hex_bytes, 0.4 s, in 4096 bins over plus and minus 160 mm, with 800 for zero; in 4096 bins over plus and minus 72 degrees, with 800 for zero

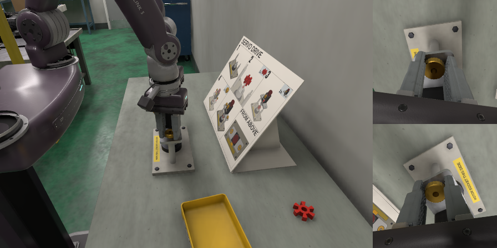R -58 367 516, 0 100 -1, -97 0 23, 28. L -69 368 672, -1 100 1, 97 1 -22, 28. Base. Camera 489, -2 55 83, 100 4 0

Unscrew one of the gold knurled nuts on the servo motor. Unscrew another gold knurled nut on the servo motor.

7DD7BF7FE7F37F4249FF27E17BF7FE80A7F5252FF0800800800
